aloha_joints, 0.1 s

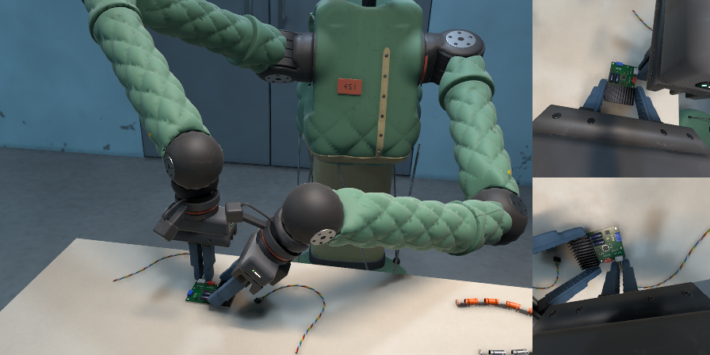R joints -56 141 39 97 116 -63 -133, 820 -310 817, -2 0 -100, -13 -99 0, 7. L joints 65 3 -54 73 -99 79 -41, 862 -269 820, -9 -67 -74, -99 13 0, 49. Torso joints 486. Camera 1494 -124 1314, -90 -10 -42, -11 99 -1
[1.127, 0.050, -0.939, 1.267, -1.732, 1.371, -0.713, 0.45, -0.975, 2.460, 0.680, 1.688, 2.028, -1.093, -2.328, 0.07, 0.486]

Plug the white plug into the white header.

[1.128, 0.047, -0.939, 1.260, -1.721, 1.379, -0.726, 0.36, -0.973, 2.460, 0.679, 1.691, 2.019, -1.084, -2.322, 0.00, 0.486]
